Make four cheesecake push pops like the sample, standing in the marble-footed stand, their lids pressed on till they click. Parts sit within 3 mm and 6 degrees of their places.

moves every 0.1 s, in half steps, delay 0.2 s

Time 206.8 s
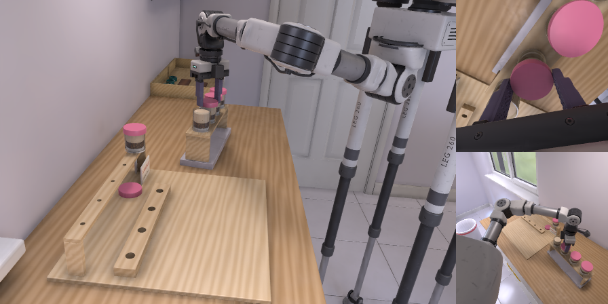C525 R492589527501600499575500566057e538529451

hold
R500502500
R500512500
R498520501
R500524500e494518502
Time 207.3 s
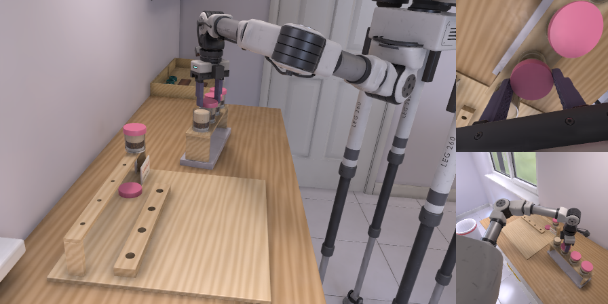C525 R492589528501600500576499566057e538529450

R499528498
R501528497
R501522497
R501508497
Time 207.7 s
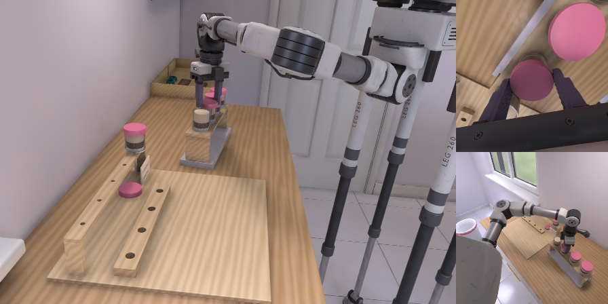C525 R492590528500600500575500566058e538531450

R501498497
R501496497
hold
hold
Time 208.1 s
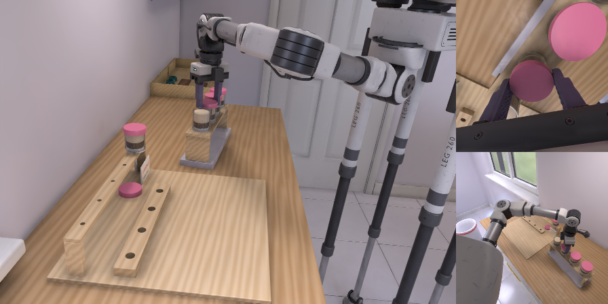C525 R492590528501600500576499566057e538531450

hold
R500498500498500501513
hold
hold
hold
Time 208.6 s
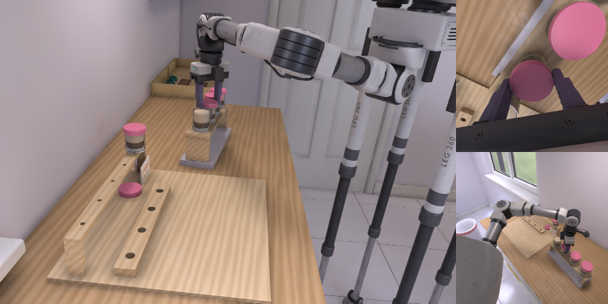C525 R492590528500600500576500566057e538531450

hold
hold
R500488500
R499474498
R495464489500496500500
